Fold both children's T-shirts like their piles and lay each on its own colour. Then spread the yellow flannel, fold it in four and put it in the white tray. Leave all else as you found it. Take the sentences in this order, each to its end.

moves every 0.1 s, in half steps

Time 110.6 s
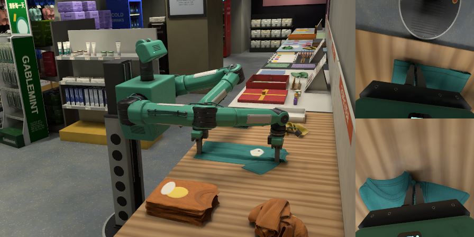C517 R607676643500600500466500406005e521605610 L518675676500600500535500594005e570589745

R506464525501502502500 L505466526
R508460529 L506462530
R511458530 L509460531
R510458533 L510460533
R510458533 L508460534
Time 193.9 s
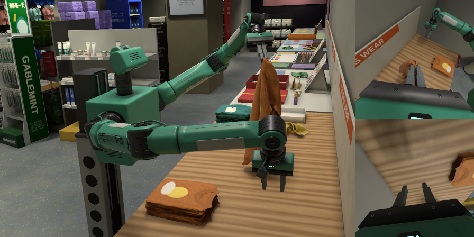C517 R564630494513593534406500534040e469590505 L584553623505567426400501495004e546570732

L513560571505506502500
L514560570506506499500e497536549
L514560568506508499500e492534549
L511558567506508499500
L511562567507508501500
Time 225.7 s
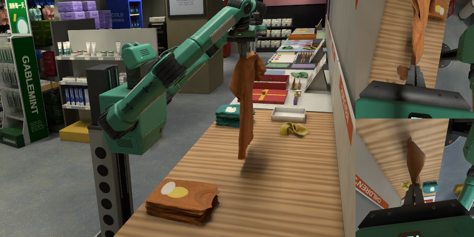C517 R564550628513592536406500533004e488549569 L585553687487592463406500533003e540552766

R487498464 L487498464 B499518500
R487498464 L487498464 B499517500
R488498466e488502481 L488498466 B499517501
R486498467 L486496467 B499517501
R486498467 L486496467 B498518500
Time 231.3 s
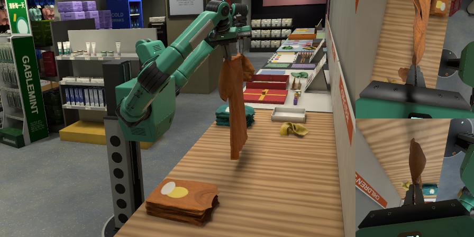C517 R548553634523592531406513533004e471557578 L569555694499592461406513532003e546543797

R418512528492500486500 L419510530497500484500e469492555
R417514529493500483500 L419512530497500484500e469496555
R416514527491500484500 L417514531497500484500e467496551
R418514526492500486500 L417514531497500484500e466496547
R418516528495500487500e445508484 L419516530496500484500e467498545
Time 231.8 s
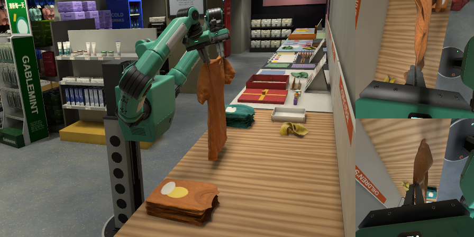C517 R528556640535590524409527532004e455560571 L549559701512590459409527532003e537541812

R419520530495500489500e448508485 L419518530497502488500
R421520529496500491500e455510486 L418518528498502490500e491512530
R427520527496500491500e460512489 L427520527496500491500e498514525
R434520524499500492500e463510490 L434520524497500493500e500512520
R441518521498500494500 L441516521497500493500e503510512
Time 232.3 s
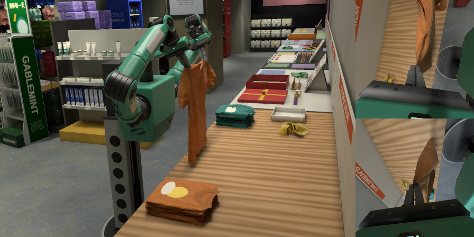C517 R506562648546587520413539531004e442562567 L527565709523587455413539531003e532542820

R447516518498500494500 L449516517498500494500e501508508
R459512515498500494500 L459514515498500496500e504508505
R467510514498498496500 L467510514498500496500e513510499
R476508510499498498500 L476508510500500496500
R483504507499500498500 L483506507
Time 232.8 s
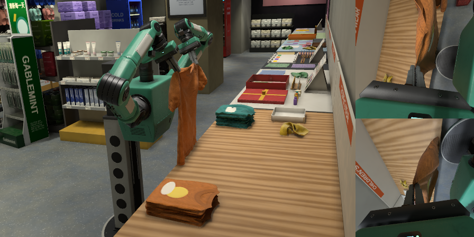C517 R495566652549585519415543530004e437564567 L517569712527585454415543530003e534544822

hold
R494498502 L494500502
hold
hold
hold
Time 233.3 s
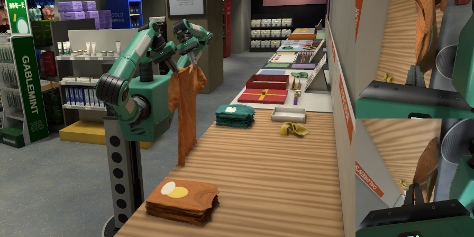C517 R494566652550585519415543530004e436564567 L516569713527585454415543530003e533544822

hold
L498498505
R498498505
L500498504
hold
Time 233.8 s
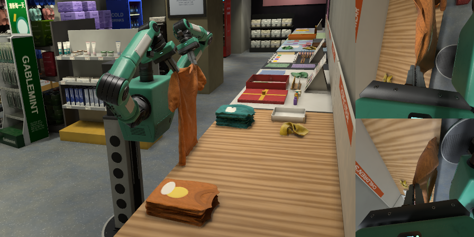C517 R494566653550585519415543530004e437563567 L516569713527585455415543530003e533544822

R498500501
hold
hold
hold
hold
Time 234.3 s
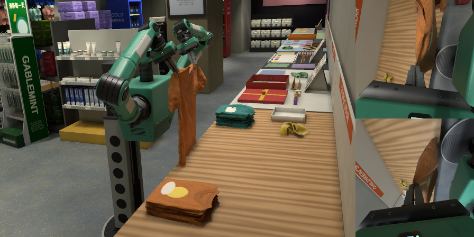C517 R494566652550585519415543530004e437564567 L516569713527585454415543530003e533544822

hold
hold
hold
R504500498 L504502498
R512504497 L512506497
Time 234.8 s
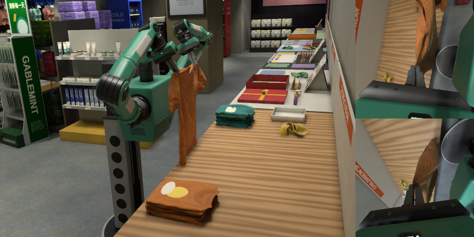C517 R495567652550585519415543530004e437564567 L517569713527585454415543530003e534545822

R519508494 L519508494
R527510491501500502500 L525510492
R532514489 L530514489499500503500
R538518486 L536518487
R543522484501500502500 L541520485
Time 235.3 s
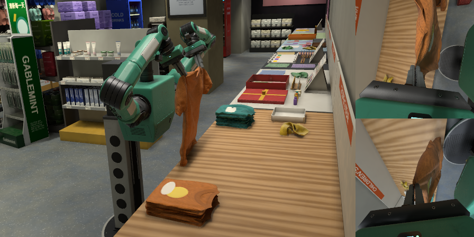C517 R504571649549585519415542530004e440566565 L525574710526585454414542530003e538548821

R549524482e513514495 L547524482501500502500e522514491
R555530481501500502500e515514494 L553530482e525518492
R557536480502500504500e521518493 L557536480502500504500e528522490
R559540481502500504500e525520494 L559540481e532524489
R561544481502500504500e525518494 L561542481502500504500e531526487
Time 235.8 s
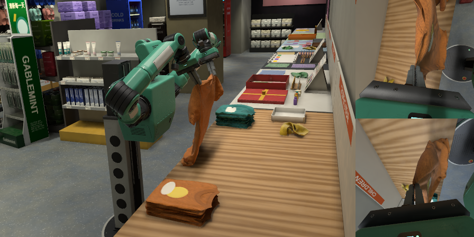C517 R520581643546587521413538531004e445571563 L541583704523586455413539530003e545553818

R561546481502500504500 L559544481500500504500e531528487
R559546479502500504500 L557546480502500506500e532528484
R559548479502500504500 L557548480502500506500e530526483
R559552479501500506500 L557550480502500504500e528526484
R559552481 L558550482502500504500e528528484
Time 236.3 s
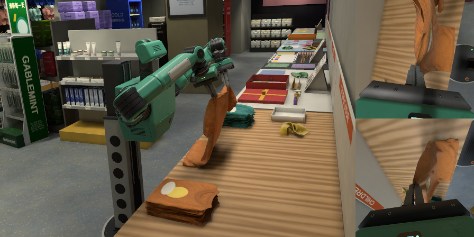C517 R537595637541589522411533531004e452576562 L557597698518588457411534531003e553560814

R558552482502500504500 L556552483500500504500e530532483
R555552481502500504500 L554552484500500504500e527530482
R555554481502502506500 L553552482502500504500
R557556480502502504500 L555554481502500504500
R557556480502500504500 L555556481502500504500
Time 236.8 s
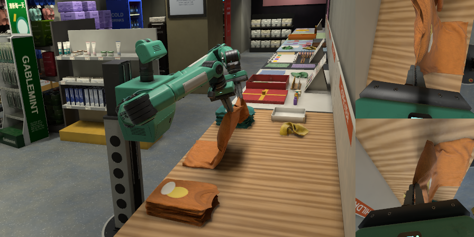C517 R553611631537590523410529532004e461582562 L573612692514590458410529532003e561568808

R554554484502500504500 L552554484502500504500
R554556484502500504500 L552554484502500506500
R554554484500500504500e538516508 L551552483502500506500e522526471
R553554482501500506500e540514511 L551552483502500504500e522524469
R551554483501500506500e544520512 L549554483502498504500
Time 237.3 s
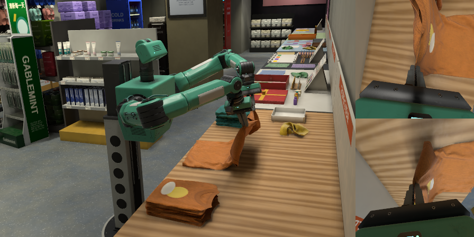C517 R566625627532591525408524532004e471587564 L586625688510591460409524533003e567575802

R551556483501500506500e545520514 L551556483502498506500
R553558482501500506500 L551556483505500507500
R553558482501502506500 L549556483504500505500
R551558483501502506500 L549556483502500506500
R550558485501500506500 L549556483502500506500
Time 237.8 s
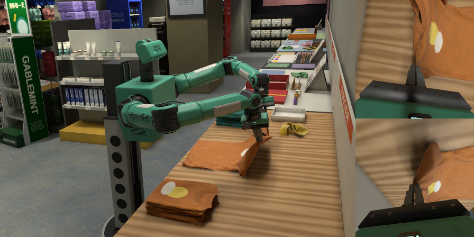C517 R583643621526593526407516533004e482593568 L602643682504593464407517533003e572585792

R549558483501500506500 L548558484504500505500
R549560483501500506500 L548560484504498505500
R548560484501500506500 L546558485504498505500
R546556485501502506500 L542554486504500505500
R542552486500502504500 L538552486502500506500e510534452
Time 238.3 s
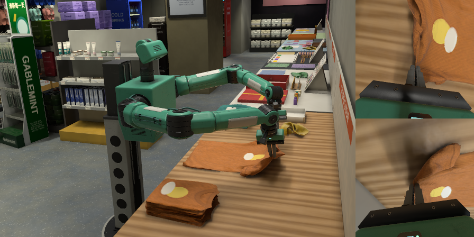C517 R596659616519595527406510533004e495601574 L615659677499595468406510534003e576595781

R537546489500500504500 L536546487502500504500
R530542489500500504500 L531540491503500503500
R527536491499500503500 L525536492
R523530492499500503500 L523528492501500502500
R519524494 L517524495501500502500
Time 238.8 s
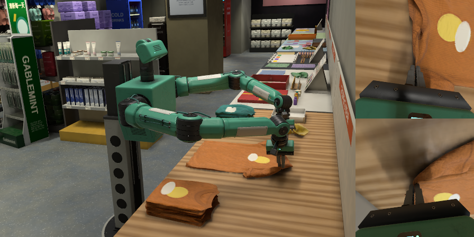C517 R604670613515595527406506533004e503607580 L623669674496595469406507534003e578602771

R514518496 L512518497501500502500
R508510499498500501500 L508512499
R504504500 L504504498
hold
hold
hold
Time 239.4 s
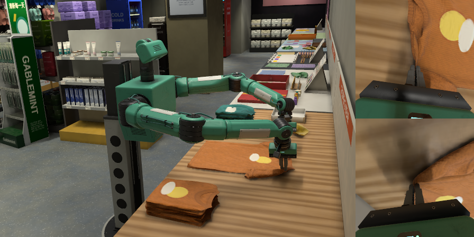C517 R606673613515595526406506533004e506609583 L624672674495595470406506534003e578605768

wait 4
R497498499501500502531 L498498501500500500532
hold
hold
R499496503
hold
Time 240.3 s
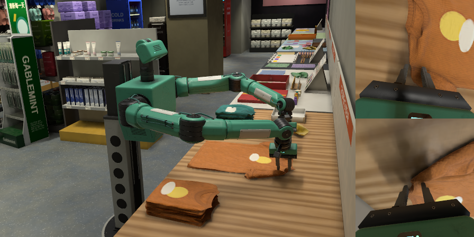C517 R606673612514595526406505533035e506609583 L625672674495595470406506534035e578605768

hold
R498492501 L499492503
R500482500 L502482504
R500464496e505484507 L504466505
R501448491e503472507 L507452506
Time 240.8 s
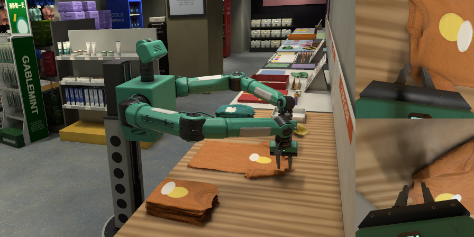C517 R607669612514595526406505533035e507607583 L625669674495595470406506534035e578603769

R497438488e500472504 L507444510
R492440486502500499500 L504442514501500502500
R486442482504500500500 L502442519499500503500
R477444477505502502500 L495448524497500503500
R468444477505502502500 L492448532497500503500
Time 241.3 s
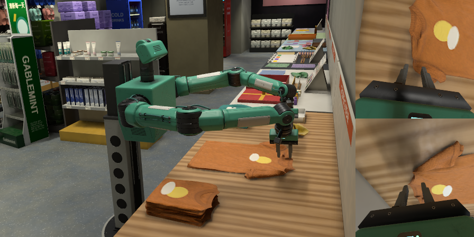C517 R604654607514595529406504534035e503600581 L626654678493595469406504534035e577597772

R459448476 L488450538498500505500
R452452473504500500500 L484450544498500505500
R445456469505498502500 L480454550498500505500e493478544
R440458467505500502500 L475458554
R437464468503500503500 L472462553499498503500
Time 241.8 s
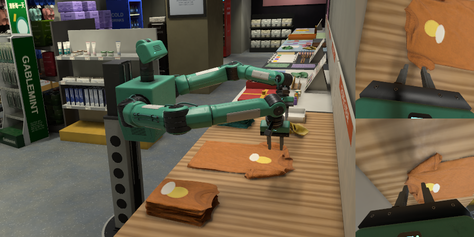C517 R591641599513594533406501534035e491596572 L622642690490594467406501533035e575591786

R441474473503500503500 L476470547497498503500
R456482479 L483480536
R473490488 L489490524
L494496511501502502500
hold
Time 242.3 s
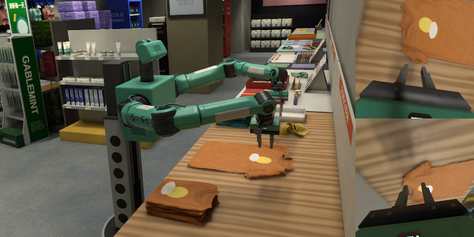C517 R581637594512593534406500534035e482595567 L618637698488593466406500533035e573589795

hold
hold
R498498505500496500491 L492496501500502500510
R500498511499494498500 L486496502501506497500
R504498516497490497500 L477498503500510496500
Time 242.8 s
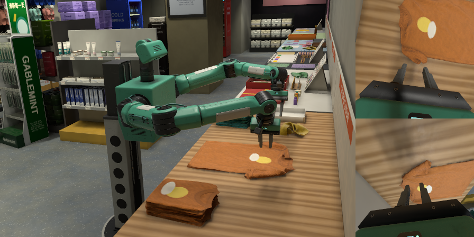C517 R582637595511593534405500531026e483595567 L617637698488594467406500535045e573589795

R504498520494486496500 L470500502500514496500
R506498524491482495500 L464500502502518495500
R507498527491480493500 L458500503504522494500
R510500535489476494500 L451500501503524492500
R512502538489472494500e530492520 L444502502503526492500
